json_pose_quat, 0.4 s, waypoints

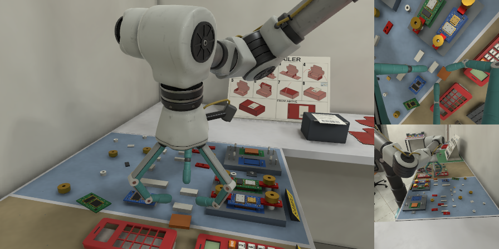R 396 -68 23, 2 -21 -98, -12 97 -21, 48, tips 0 -30 167, 27 15 168, -26 15 168. Base. Camera 308 315 298, 21 -93 -30, -97 -22 2
{"arm": {"position": [0.396, -0.068, 0.023], "rotation": [0.003, -0.059, 0.993, -0.107], "gripper": 0.048, "thumb": [0.000, -0.030, 0.167], "index": [0.027, 0.015, 0.168], "middle": [-0.026, 0.015, 0.168]}, "base": [0.000, 0.000, 0.000]}

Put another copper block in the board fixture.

{"arm": {"position": [0.397, -0.063, 0.005], "rotation": [0.005, -0.045, 0.993, -0.108], "thumb": [0.000, -0.031, 0.167]}}
